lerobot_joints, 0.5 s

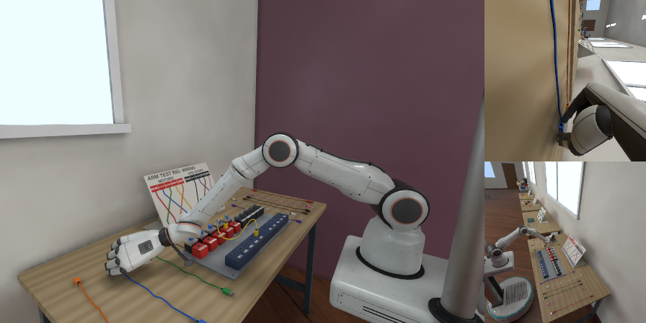R joints -20 61 78 -37 -39 -22, 847 369 14, 82 8 -56, -2 99 11, 8, tips 16 46 176, 22 88 178, 9 61 105, -14 57 94, -30 55 84. Torso joints 521. Base. Camera 106 748 533, 52 -83 -19, -85 -53 2
{"j1.pos": -19.9, "j2.pos": 60.9, "j3.pos": 78.0, "j4.pos": -36.8, "j5.pos": -38.7, "j6.pos": -21.5, "grip.pos": 6, "thumb_x.pos": 16.1, "thumb_y.pos": 45.5, "thumb_z.pos": 176.1, "index_x.pos": 22.1, "index_y.pos": 87.9, "index_z.pos": 178.1, "middle_x.pos": 8.9, "middle_y.pos": 61.4, "middle_z.pos": 104.9, "ring_x.pos": -14.0, "ring_y.pos": 57.4, "ring_z.pos": 93.7, "little_x.pos": -30.0, "little_y.pos": 55.2, "little_z.pos": 84.5, "t1.pos": 520.6, "forward.pos": 0.0, "left.pos": 0.0, "turn_left.pos": 0.0}

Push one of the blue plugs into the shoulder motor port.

{"j1.pos": -19.8, "j2.pos": 61.5, "j3.pos": 77.5, "j4.pos": -37.7, "j5.pos": -38.7, "j6.pos": -20.4, "grip.pos": 0, "thumb_x.pos": 21.2, "thumb_y.pos": 53.2, "thumb_z.pos": 176.4, "index_x.pos": 23.0, "index_y.pos": 78.4, "index_z.pos": 178.6, "middle_x.pos": 8.8, "middle_y.pos": 61.4, "middle_z.pos": 105.0, "ring_x.pos": -14.0, "ring_y.pos": 57.5, "ring_z.pos": 93.5, "little_x.pos": -29.7, "little_y.pos": 55.1, "little_z.pos": 84.5, "t1.pos": 520.2, "forward.pos": -0.1, "left.pos": 0.1, "turn_left.pos": 0.0}
